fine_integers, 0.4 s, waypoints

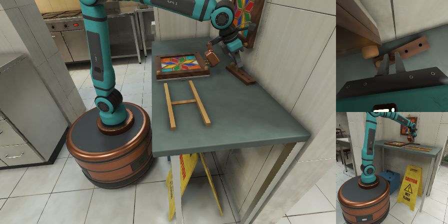R 768 -233 911, 45 -4 -89, -8 -100 0, 16. Camera 396 -921 1232, 4 78 -63, 99 -10 -6
76831,-23299,91115,30358,-1278,7185,1641

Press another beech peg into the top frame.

73141,-20645,94223,30411,-746,7305,0
